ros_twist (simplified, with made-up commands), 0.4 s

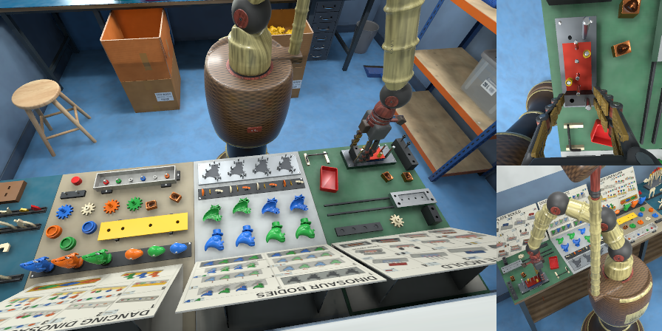R 367 380 58, -1 -1 -100, 100 -1 -1, 63. Base. Camera 877 -134 800, -56 10 -83, 14 99 2

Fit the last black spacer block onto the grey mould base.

twist: {linear: {x: -0.001, y: 0.000, z: 0.007}, angular: {x: 0.00, y: 0.00, z: 0.00}}
gripper: {position: 0.068}
cmd_vel: {linear: {x: 0.000, y: 0.000}, angular: {z: 0.000}}
